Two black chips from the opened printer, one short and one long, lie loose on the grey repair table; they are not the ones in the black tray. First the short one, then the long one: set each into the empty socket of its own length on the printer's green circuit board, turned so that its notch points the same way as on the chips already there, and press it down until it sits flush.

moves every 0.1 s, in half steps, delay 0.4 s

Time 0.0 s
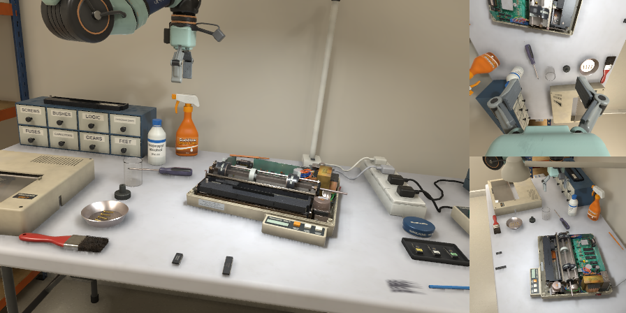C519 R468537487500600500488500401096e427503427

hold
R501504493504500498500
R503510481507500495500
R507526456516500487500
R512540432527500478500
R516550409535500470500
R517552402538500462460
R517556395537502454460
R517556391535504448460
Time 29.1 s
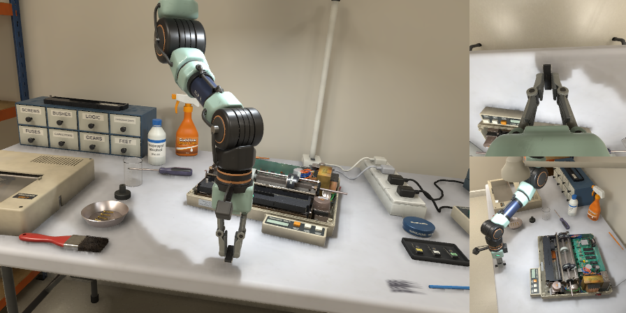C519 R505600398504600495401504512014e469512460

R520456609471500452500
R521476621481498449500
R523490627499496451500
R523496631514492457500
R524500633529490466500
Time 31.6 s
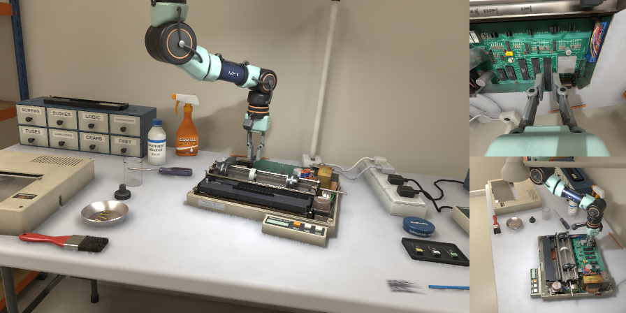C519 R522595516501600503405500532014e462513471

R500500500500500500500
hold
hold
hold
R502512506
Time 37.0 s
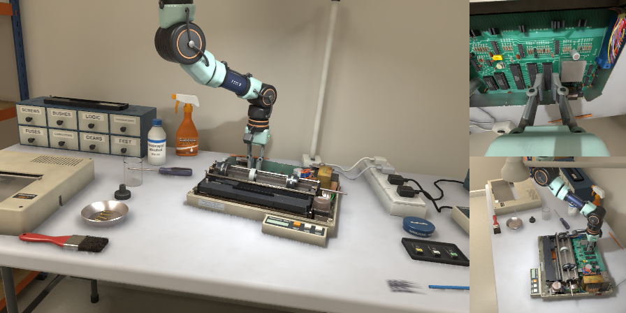C519 R523605518500600503405499531014e467513475

R500504496
hold
hold
R499506498
hold
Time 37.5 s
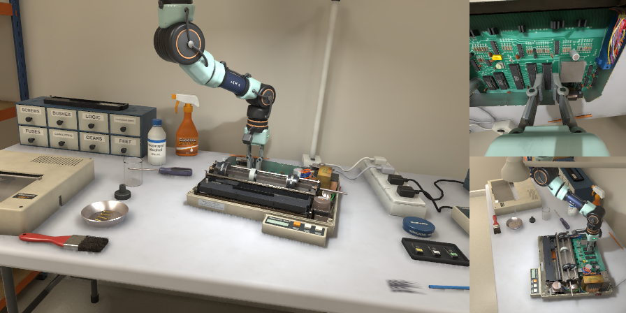C519 R523605518501600503405500531014e467513474

hold
R498504496
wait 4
R498506496
hold
hold
R499502498
R500500500498500501510
R500500500498500501505
R500500500500500500500
hold
hold
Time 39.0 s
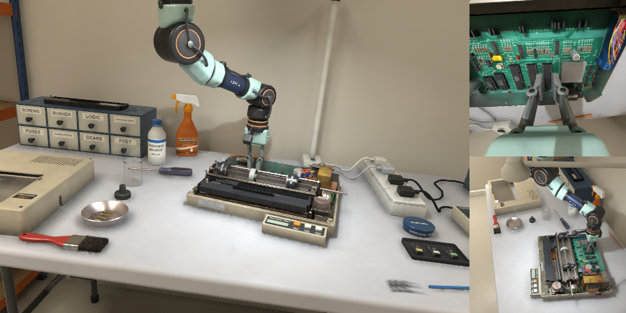C519 R523605517501600504405500532014e467513474

hold
R502494499
R502488499
R500490500496500502500
R501496502492500501500
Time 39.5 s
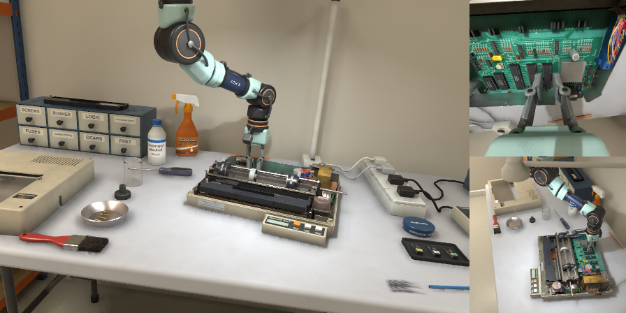C519 R523605517501600503405500532019e467513475

R501500502
hold
hold
R500500500500500500481
hold
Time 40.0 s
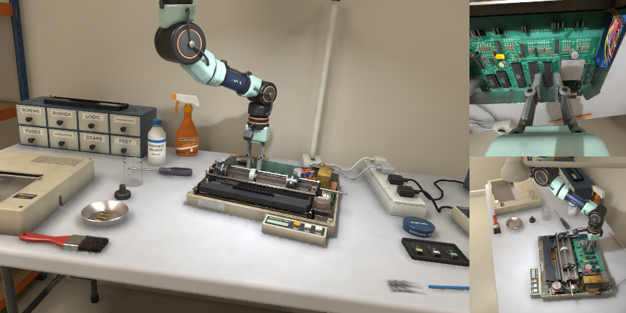C519 R523603518500600500405500531020e467513475

hold
hold
hold
R500504500
R500508500
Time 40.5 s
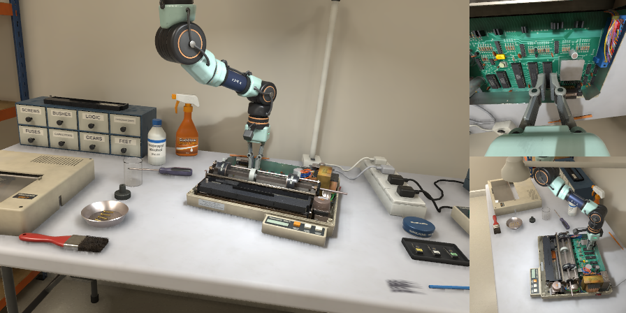C519 R523603517500600500405500532002e467513475

R500510500
R497510499
R495510498
R493514494
R491518493
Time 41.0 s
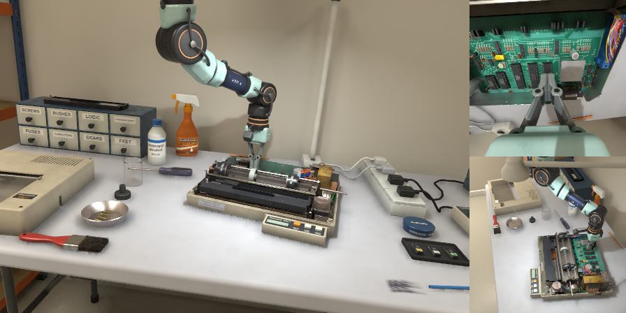C519 R523604517500600500405500532000e468513475

R491522493
R490526491499500503500
R487528490
hold
hold
R491520493
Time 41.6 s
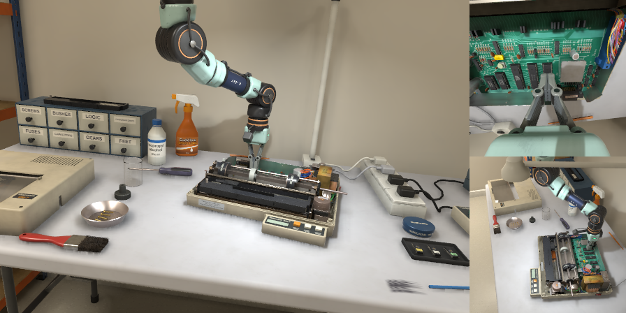C519 R523605517501600500405501532000e467513475

R494512496
R497502497
R500490500
R500476500
R500462500501500497500
R494446496511500485500
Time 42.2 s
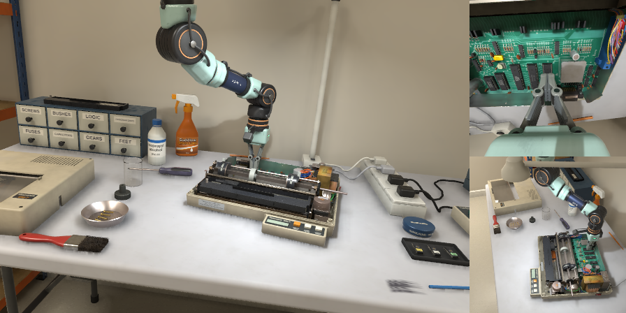C519 R523605517500600500405500532000e468513475

R491430495524500470540
R487422490532500458540
R484420487536500452540
R475422482538500451540
R471426478537500454540
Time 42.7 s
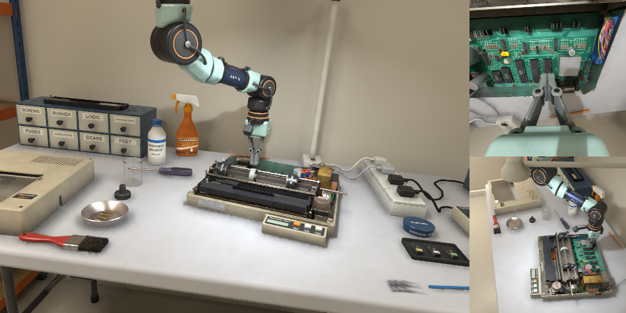C519 R523597517504600503405503532000e463514472

R463432470529500462532
R462444471521500472500
R468460476513500484500
R478476483
R490490491
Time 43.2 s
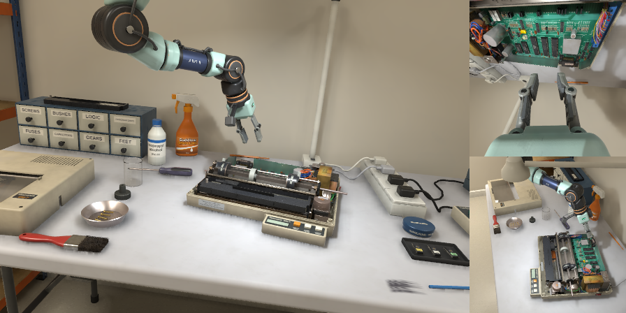C519 R517577513541586531411529537042e435507451

hold
hold
hold
hold
hold
